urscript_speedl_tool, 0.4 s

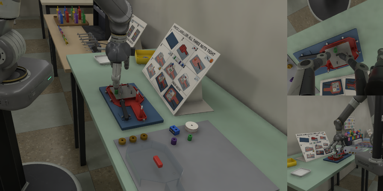R -66 495 937, 0 100 0, 2 0 100, 25, tips 0 -25 176, 30 124 157, 0 23 178, -30 124 157. Base. Camera 1450, 5 51 86, 100 -9 0

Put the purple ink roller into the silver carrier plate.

speedl(in_tool([-0.108, -0.120, -0.039, 0.00, -0.01, 0.63]), a=5)
rq_move(212)
set_thumb([0.000, 0.000, 0.000])
set_index([0.000, 0.000, 0.000])
set_middle([0.000, 0.000, 0.000])
set_ring([0.000, 0.000, 0.000])
set_base([0.000, 0.000, 0.000])
